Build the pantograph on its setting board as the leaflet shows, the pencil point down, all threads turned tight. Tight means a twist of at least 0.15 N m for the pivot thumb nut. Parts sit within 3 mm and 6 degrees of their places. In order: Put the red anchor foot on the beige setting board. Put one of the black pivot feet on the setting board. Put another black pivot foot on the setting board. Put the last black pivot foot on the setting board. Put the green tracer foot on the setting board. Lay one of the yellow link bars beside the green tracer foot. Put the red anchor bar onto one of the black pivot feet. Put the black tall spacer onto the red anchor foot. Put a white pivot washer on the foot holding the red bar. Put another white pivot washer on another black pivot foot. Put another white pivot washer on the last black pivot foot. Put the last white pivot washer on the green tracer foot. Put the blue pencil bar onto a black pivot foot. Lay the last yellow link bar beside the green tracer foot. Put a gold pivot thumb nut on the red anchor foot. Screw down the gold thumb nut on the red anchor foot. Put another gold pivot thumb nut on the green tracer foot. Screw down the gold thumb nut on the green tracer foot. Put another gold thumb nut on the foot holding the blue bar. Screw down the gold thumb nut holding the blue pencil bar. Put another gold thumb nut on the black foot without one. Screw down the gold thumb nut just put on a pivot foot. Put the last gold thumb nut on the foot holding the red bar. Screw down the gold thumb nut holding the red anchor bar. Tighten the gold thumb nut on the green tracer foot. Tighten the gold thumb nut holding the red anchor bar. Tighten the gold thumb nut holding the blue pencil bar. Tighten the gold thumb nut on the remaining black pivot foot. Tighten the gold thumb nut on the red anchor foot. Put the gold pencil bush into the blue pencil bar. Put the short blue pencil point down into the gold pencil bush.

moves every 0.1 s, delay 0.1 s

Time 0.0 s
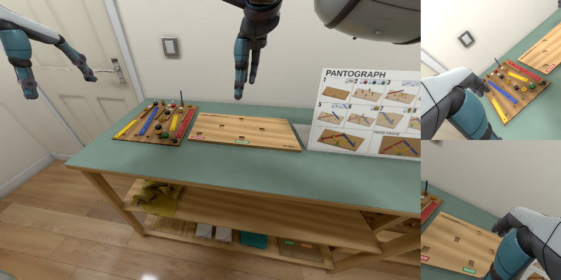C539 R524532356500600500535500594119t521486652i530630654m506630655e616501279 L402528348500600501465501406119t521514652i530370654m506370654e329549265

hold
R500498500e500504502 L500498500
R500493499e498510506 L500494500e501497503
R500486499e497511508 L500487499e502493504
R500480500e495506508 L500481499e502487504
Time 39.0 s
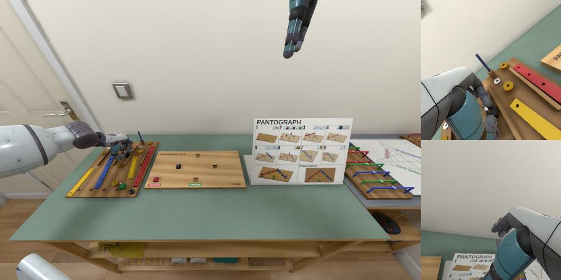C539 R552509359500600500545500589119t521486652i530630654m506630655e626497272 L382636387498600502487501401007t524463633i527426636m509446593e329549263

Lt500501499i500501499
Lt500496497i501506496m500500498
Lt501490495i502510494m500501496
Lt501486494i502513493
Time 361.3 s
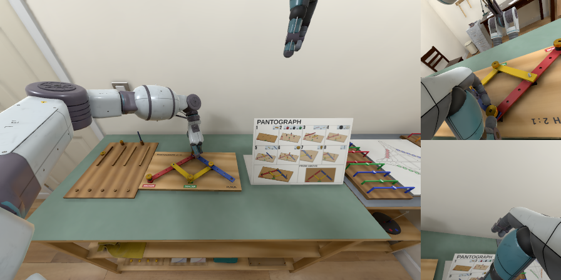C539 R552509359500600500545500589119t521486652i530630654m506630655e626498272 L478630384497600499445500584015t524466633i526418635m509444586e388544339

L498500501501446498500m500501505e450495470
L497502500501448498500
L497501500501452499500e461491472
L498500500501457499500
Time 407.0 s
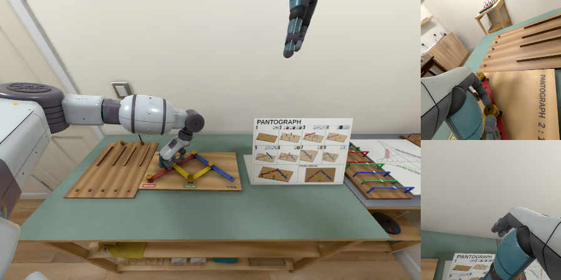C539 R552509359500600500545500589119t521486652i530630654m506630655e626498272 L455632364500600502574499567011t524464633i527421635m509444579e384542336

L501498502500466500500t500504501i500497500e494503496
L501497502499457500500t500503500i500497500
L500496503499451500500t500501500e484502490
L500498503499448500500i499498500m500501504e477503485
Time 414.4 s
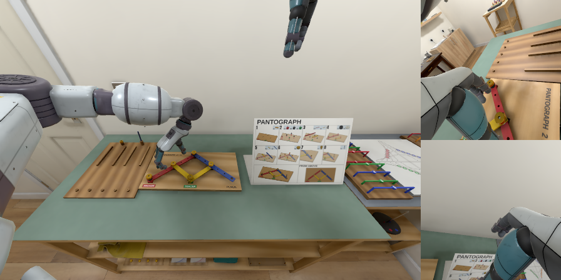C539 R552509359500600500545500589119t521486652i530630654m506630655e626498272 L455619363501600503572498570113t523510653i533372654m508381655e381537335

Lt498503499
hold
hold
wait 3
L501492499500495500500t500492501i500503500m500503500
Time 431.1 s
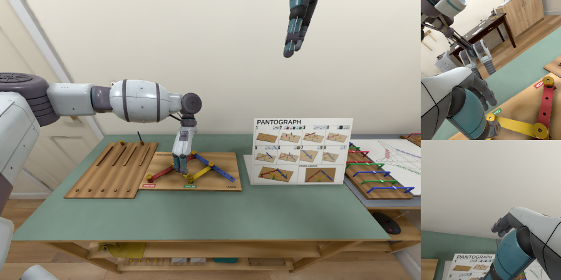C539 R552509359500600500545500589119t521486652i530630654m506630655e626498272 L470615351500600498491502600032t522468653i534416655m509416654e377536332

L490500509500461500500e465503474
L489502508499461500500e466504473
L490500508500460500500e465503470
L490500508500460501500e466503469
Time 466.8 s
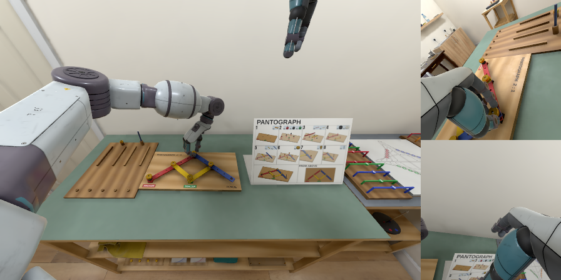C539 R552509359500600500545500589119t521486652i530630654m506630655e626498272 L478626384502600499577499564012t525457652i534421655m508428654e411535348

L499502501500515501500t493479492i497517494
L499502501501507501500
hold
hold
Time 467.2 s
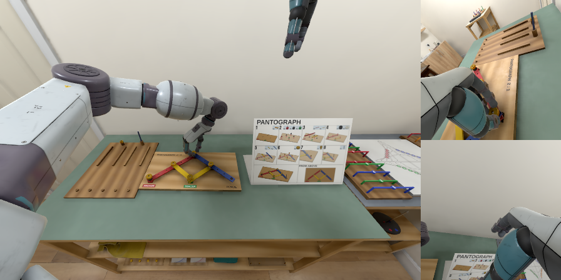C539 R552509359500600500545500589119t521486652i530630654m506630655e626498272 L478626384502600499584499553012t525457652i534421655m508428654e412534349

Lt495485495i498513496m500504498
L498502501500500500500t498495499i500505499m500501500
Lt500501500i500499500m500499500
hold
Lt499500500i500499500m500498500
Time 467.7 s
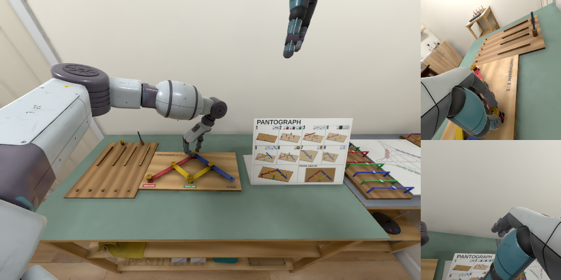C539 R552509359500600500545500589119t521486652i530630654m506630655e626498272 L478626384502600498584499554016t526459653i534419655m508428653e412534348

L499500502501500501500t499500500i500499500m500498500
L499489501t498502500i500497500m500495501
L497477500501497500500t497507500i500494500m501489501
L492468496501487500500t496508500i500496500m501489501e486487495
L487470490500475500500t497506500i500499499m501494500e481487493
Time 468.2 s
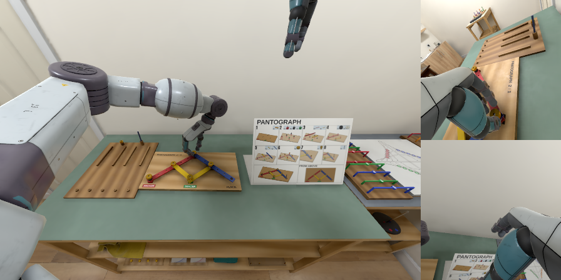C539 R552509359500600500545500589119t521486652i530630654m506630655e626498272 L477621384502600499583499556026t524464653i534415655m508420654e409531347

L483479487499467501500i500502499
L481488486499463501500
L479498485499461500500e464505486
L479500485499460500500e460506483
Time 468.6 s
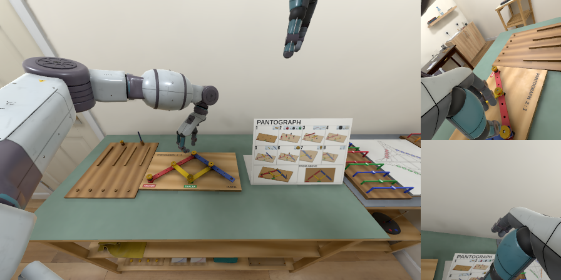C539 R552509359500600500545500589119t521486652i530630654m506630655e626498272 L471613379501600500550500586031t522467653i534416654m509416654e397531343

L479500484499460500500e458504480
L479501483499460500500e456506477
L480500484499460500500e454504473
L480501484499460500500e452506469
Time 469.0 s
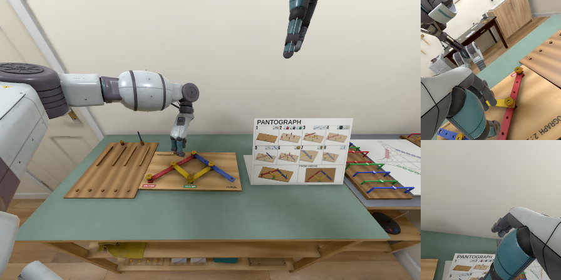C539 R552509359500600500545500589119t521486652i530630654m506630655e626498272 L463613372501600500498500600031t522468653i534416654m509416654e380532334

L479501484499460500500e452506466
L479501484499460500500e448507459
L479500484499459499500e449507455
L479500484499459499500e451508452
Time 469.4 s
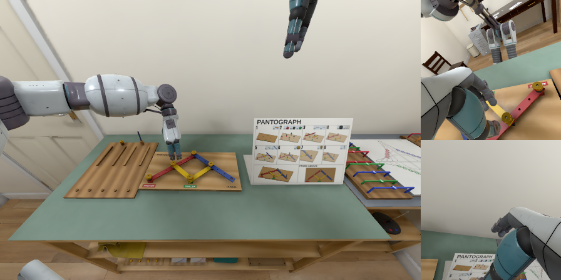C539 R552509359500600500545500589119t521486652i530630654m506630655e626498272 L455613366500600500447500585031t522468653i534416654m509416654e361534319

L479501483499460499500e453510448
L480501483499460500500e456511446
L480500484500460500500
L480501484500460500500
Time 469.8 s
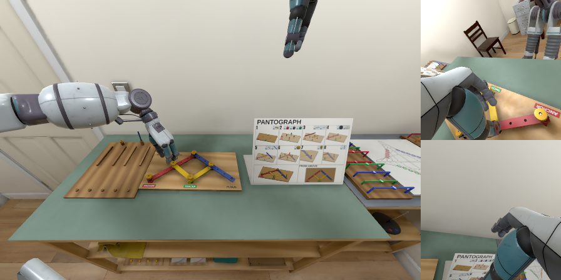C539 R552509359500600500545500589119t521486652i530630654m506630655e626498272 L447613360501600499410501544031t522468653i534416654m509416654e344538299

L479500484500460500500
L479501484500460500500
L480502484500460500500
L481503484500461499500e480514441
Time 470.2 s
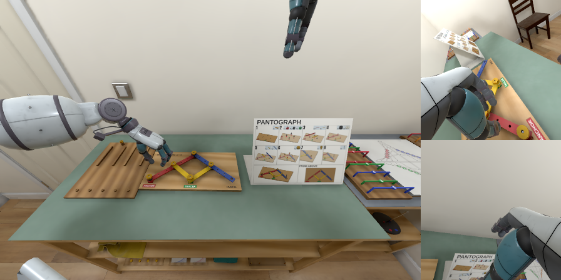C539 R552509359500600500545500589119t521486652i530630654m506630655e626498272 L439613353500600499400500491031t522468653i534416654m509416654e332543276

L482507485500462500500e483514445
L483512486500465500500
L488518490500475500500
L492522494500485500500
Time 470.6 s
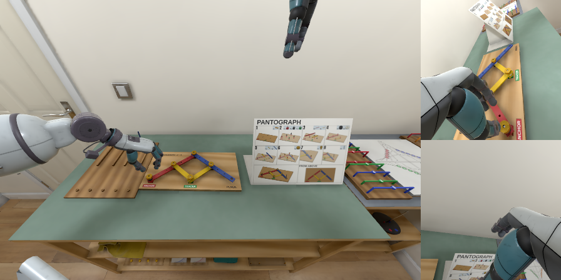C539 R552509359500600500545500589119t521486652i530630654m506630655e626498272 L432617348501600499417500444031t522468653i534416654m509416654e327547258

L497516498
hold
L500501500501500500500
hold
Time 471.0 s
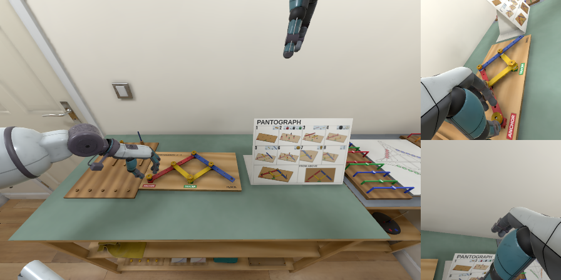C539 R552509359500600500545500589119t521486652i530630654m506630655e626498272 L431622346502600499422500437031t522468653i534416654m509416654e327547256

hold
hold
L499506499501500501500i500499500
L498511497503500502500t500496500i499501500m500502500
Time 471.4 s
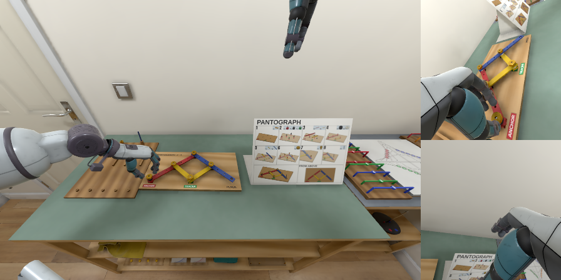C539 R552509359500600500545500589119t521486652i530630654m506630655e626498272 L430622346502600500422501437031t522468653i534416654m509416654e327547256

L498513497t499499500i500501500m500501500
L499511498t500498500i500501500
L499507499t500493498i500503499m500503499
Lt500501500i500499500m500499500
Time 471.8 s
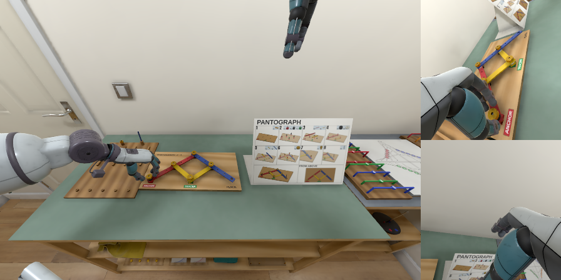C539 R552509359500600500545500589119t521486652i530630654m506630655e626498272 L430626346500600502422501437028t522465653i534417654m509417654e327547256

L500501500t500497500i500501500m500502500
Lt500495499i500502500m500503499
Lt501492498i499504499m500504499
Lt500503501i500501501m500501501
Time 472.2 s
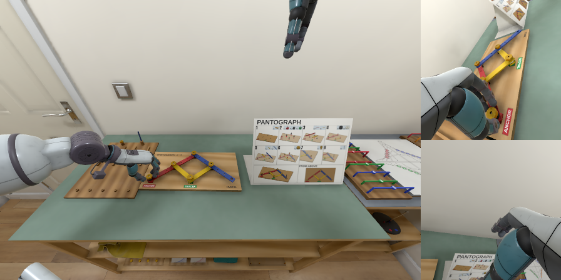C539 R552509359500600500545500589119t521486652i530630654m506630655e626498272 L430627345500600502422501437021t522461652i534419654m509420653e327547256

Li500502501
L501499501500501500500t500498500i500499500m500501500
Lt501485496i499507498m500507497
L500500500500501500500t502475492i499511496m499512495
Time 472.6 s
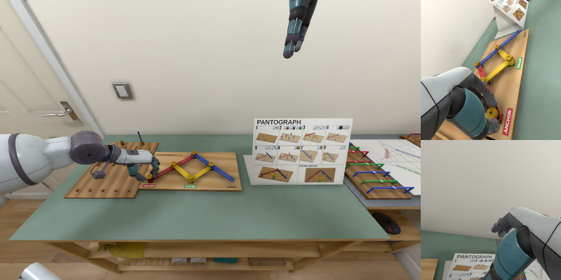C539 R552509359500600500545500589119t521486652i530630654m506630655e626498272 L430627346500600502422501438019t522461653i533421654m509422654e327547256

L500500500500501500500t502476492i499511497
L500500500500502500500
hold
L501500500500507500500t502484495i499507498m500506498e500503501
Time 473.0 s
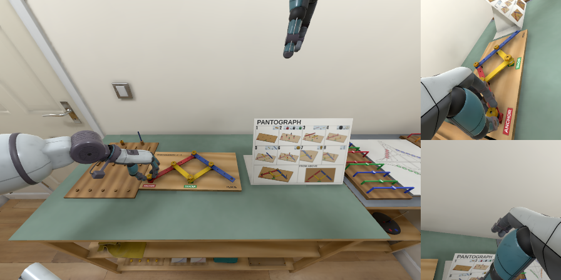C539 R552509359500600500545500589119t521486652i530630654m506630655e626498272 L430627346500600502420501440016t522459652i534422654m508424653e327547256

L501500500500516500500t501485495
L500501501500523500500
L500501501500526500500t502483495i499508498m500507498
L501501501500527501500t502480493i498509497m500508497
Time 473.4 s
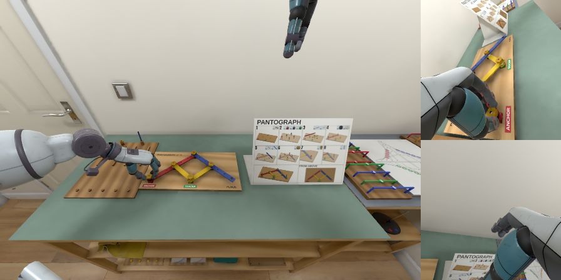C539 R552509359500600500545500589119t521486652i530630654m506630655e626498272 L430627346500600503407501463016t522459652i534422654m509424653e328546260

L501501501500527501500t502478492i498511497m500509496
L501501501499527501500
L501501501499526501500t501477492
L501501501499526501500
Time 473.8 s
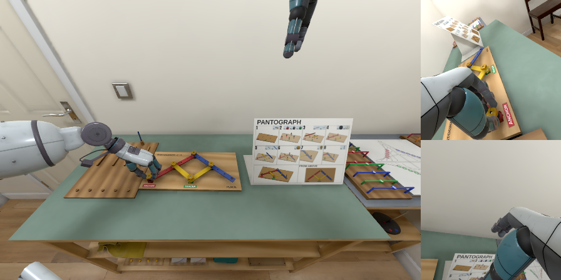C539 R552509359500600500545500589119t521486652i530630654m506630655e626498272 L430627346500600503400500499015t523459652i533422654m509425653e330545269

L501501501500526501500
L501501501500527501500
L501501501500527501500
L501501501499521501500
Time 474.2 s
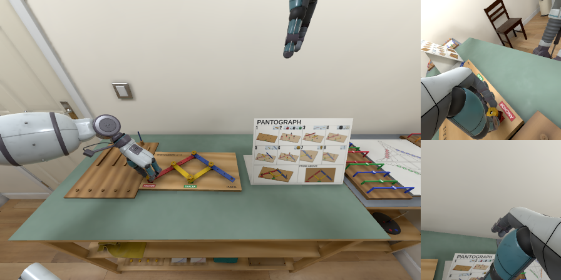C539 R552509359500600500545500589119t521486652i530630654m506630655e626498272 L430627346501600503406500535015t523459652i533422654m509425653e334543280

L501501501499511501500
hold
hold
L500501500500510501500
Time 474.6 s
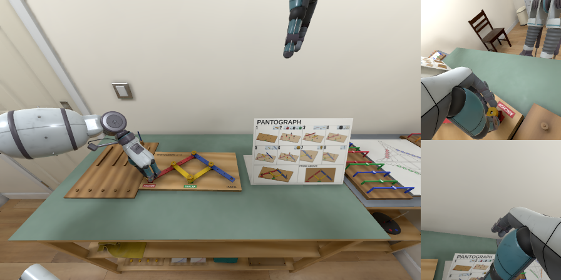C539 R552509359500600500545500589119t521486652i530630654m506630655e626498272 L430627347501600502410500544015t523459652i533422654m509425653e336543283

L500501500500521501500
L500501501500527501500
L500500500500528501500e514493528
L500500500500527501500
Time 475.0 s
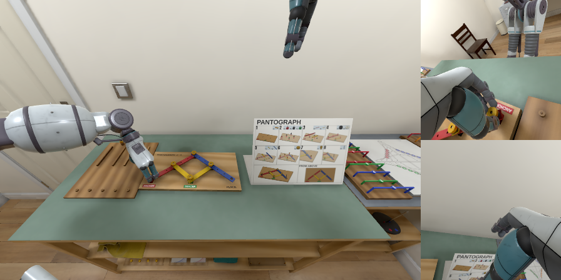C539 R552509359500600500545500589119t521486652i530630654m506630655e626498272 L430627346501600502428499570015t523458652i533421654m509425653e340541292

L500500500500527501500
L500501500500527501500t499478492i498513496m499507498
L501501500500528501500
L501501500500528501500
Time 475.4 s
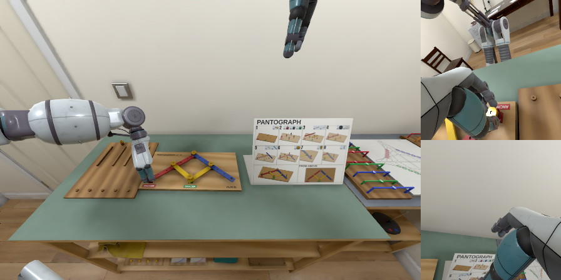C539 R552509359500600500545500589119t521486652i530630654m506630655e626498272 L431627347502600502459499591015t523458652i533421654m508425653e346539302

L501501500500527501500e516493522
L500501500500527501500
L501500500500526501500
L501500500500517501500
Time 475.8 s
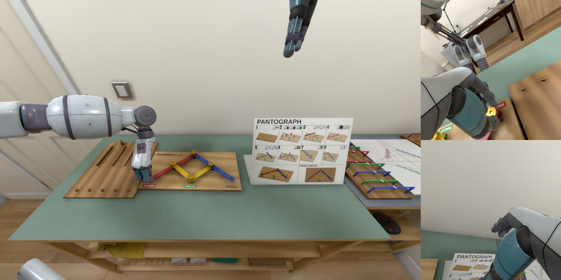C539 R552509359500600500545500589119t521486652i530630654m506630655e626498272 L431627346502600501495499600014t523458652i533422654m508426653e352537309

hold
hold
L499500499501509501500
L500500499501519500500
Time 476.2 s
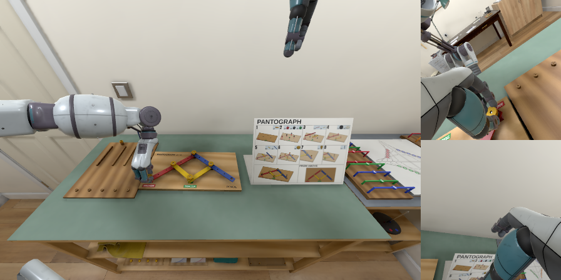C539 R552508359500600500545500589119t521486652i530630654m506630655e626498272 L431627346501600501505498600013t524458652i533422654m508426653e354537311

L500500499500524500500t497479493
L500500499500524500500e509495510
L500500499500524501500
L500500499501522501500
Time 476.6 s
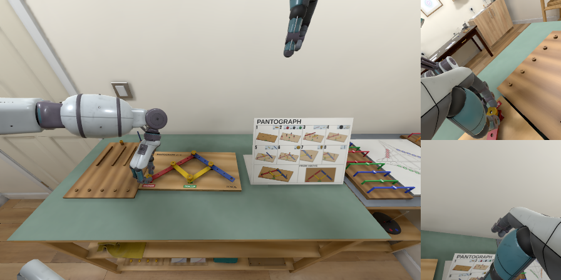C539 R552509359500600500545500589119t521486652i530630654m506630655e626498272 L431627346502600501536498593013t524457652i533422654m508427653e357535315

L500500499500515501500
Lt495479492m501505498
hold
hold
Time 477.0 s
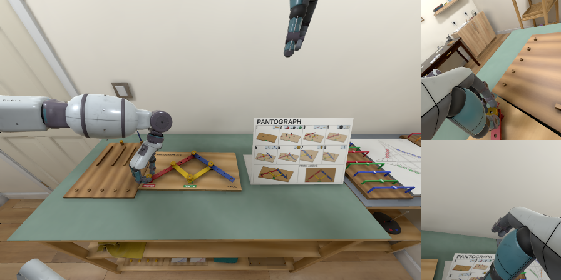C539 R552508359500600500545500589119t521486652i530630654m506630655e626498272 L431627346501600501548499588013t524458652i533422654m508427653e359535317

Lt497489497i499507498m500502499
L499500500500499500500t501500500i499500500m499500500
Lt500501500i500499500
L499500500500500500500m500499500
Lt499500500i500499500m501498500
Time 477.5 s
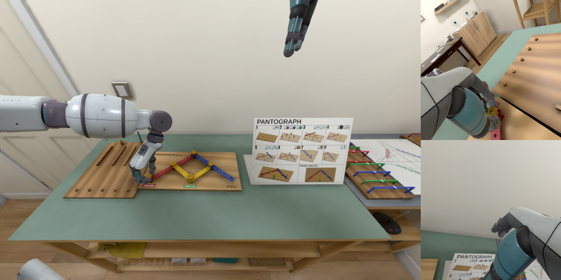C539 R552508359500600500545500589119t521486652i530630654m506630655e626498272 L431627346501600501547499588016t525460653i533420655m507427653e359535317

L499499500t499500500i500499500
L499492500t499505500i500495500m500494500
L499485500t497509500i500494500m500489501
L500480500t497509500m501488501
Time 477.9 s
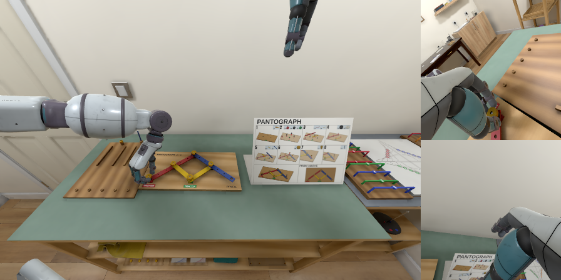C539 R552508359500600500545500589119t521486652i530630654m506630655e626498272 L431625346501600501548499588023t524463653i533417654m508422653e358535316

L500482500t498505500i500498500m501494501
L500489500i500501500m501499500
L500496500500500500500t499500500m500502500
hold
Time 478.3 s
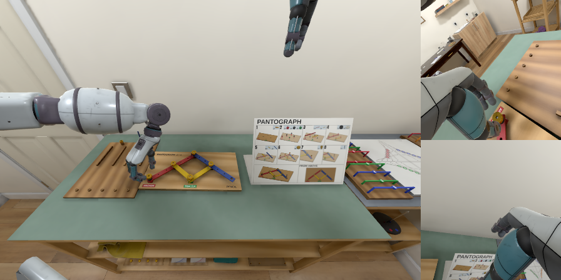C539 R552508359500600500545500589119t521486652i530630654m506630655e626498272 L431619346501600501548498588035t522469653i533414654m509414654e357534315

hold
hold
Lt500501501i500497501m500501500
Lt500510502i499487503m499509495
Lt500526502i496473502m498526473
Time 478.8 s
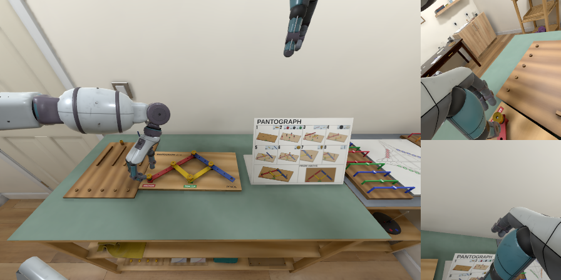C539 R552508359500600500545500589119t521486652i530630654m506630655e626498272 L431619346501600501548498588035t521470654i533413655m509415654e357534315

Lt500537499i492465499m499528454
Lt501531498i494469496m502517451
Lt500521496i492482495m502506466
Li495493497m500501485
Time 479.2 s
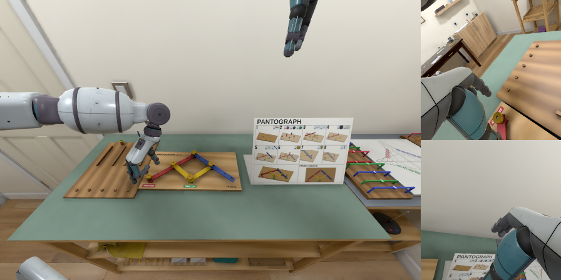C539 R552508359500600500545500589119t521486652i530630654m506630655e626498272 L431619346501600501548498588078t522507654i526374655m508444603e357534315

Lt500504499m500501494
hold
hold
L496490504500497500500t500493501i500510502e499495498
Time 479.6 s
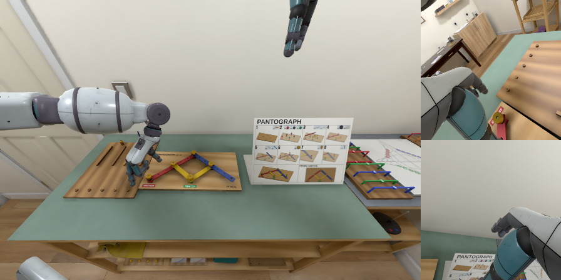C539 R552508359500600500545500589119t521486652i530630654m506630655e626498272 L431619346501600501548498588085t522514652i522371653m508445593e357534315

L492481509500493500500t500489501i500513502
L484479517500486500500t500487501i500515502
L478486521499480500500t500488500i500512500
L474491527500477500500t500489500i500511500
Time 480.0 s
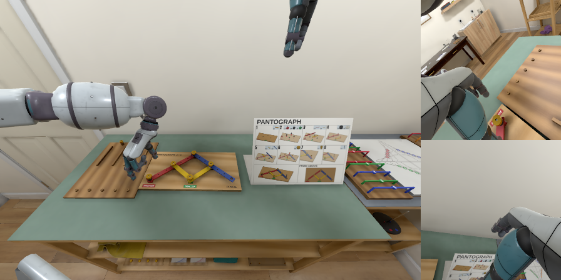C539 R552509359500600500545500589119t521486652i530630654m506630655e626498272 L427613351501600501536499593066t522501653i522385655m508445593e354533312

L474495528500476500500t500489500i500511496
L474498528500476500500t500490497i501511490e494500493
L473499528500475500500t501489491i502510486
L473499529500475500500t502489484i503509484
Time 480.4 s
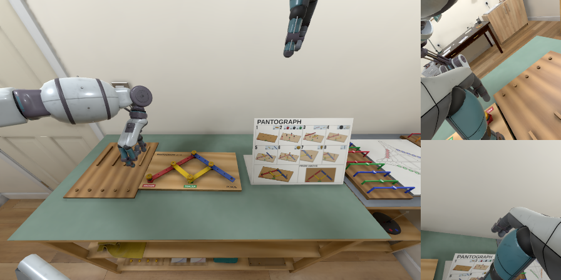C539 R552509359500600500545500589119t521486652i530630654m506630655e626498272 L416611361501600501503499600044t522488652i522401648m508445593e351534308

L472500528500475500500t502491483i502509490
L473500529500475500500t501493488i501509495
L472500529500475500500t500492494i501509499
L473501529500475500500t500490499i501505500e499499499
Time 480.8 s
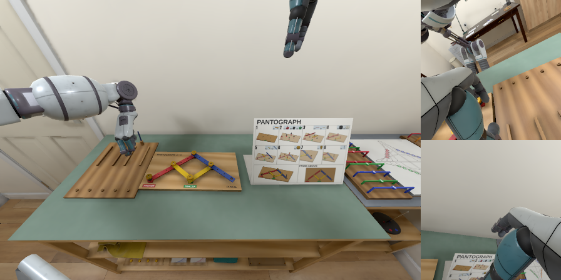C539 R552509359500600500545500589119t521486652i530630654m506630655e626498272 L405611373501600500468501595026t524476634i525413635m508445593e350535306

L473500529500475500500t500499501i500501499
L473499529501475501500t501498499i501504498m500500497
L472501528501475501500t500501499i500501500m500500499
L472501528501475500500t500496499i500501501
